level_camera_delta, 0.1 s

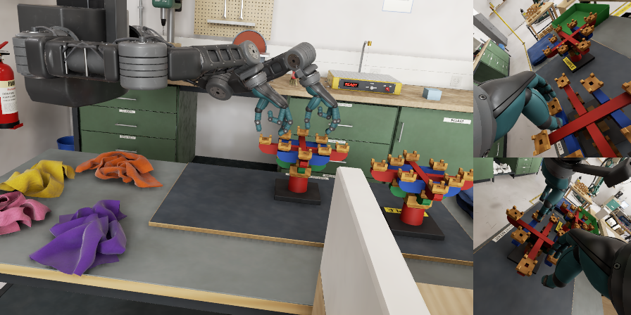R 122 323 1164, -5 100 1, 99 5 -12, 49, tips 15 15 124, 23 79 126, 6 79 125, -10 40 66. L 278 325 1232, -12 99 1, -99 -12 12, 49, tips 15 -15 124, 24 -78 126, 6 -79 126, -10 -41 65. Base. Camera 549, 2 34 94, 100 -7 0

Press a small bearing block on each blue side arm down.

R512513483500500500500t500499500i500501500m500499500r500500500 L489509513500500502499t500501500i500500500m500501499r500500499 B500500500
